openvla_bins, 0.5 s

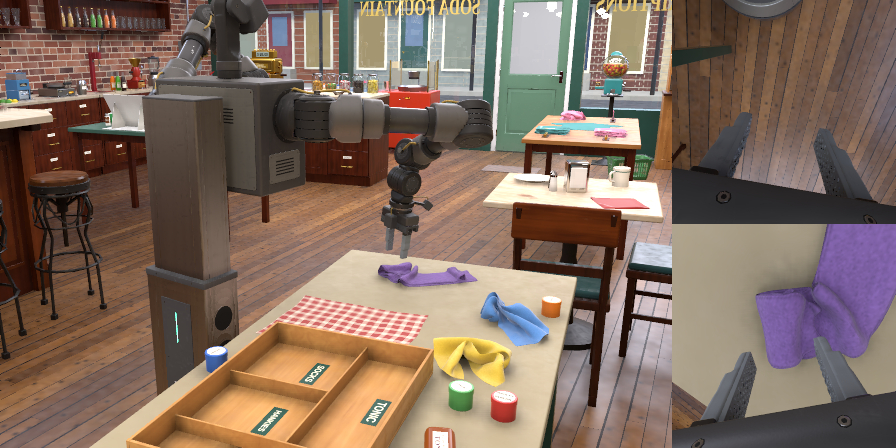R 174 75 1912, -7 93 35, 57 33 -76, 55. L -254 -176 2188, 0 96 27, -86 -14 50, 59. Base. Camera 657, 0 -96 -26

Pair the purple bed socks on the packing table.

115 112 143 85 136 98 120 128 128 128 128 128 128 136 128 128 128
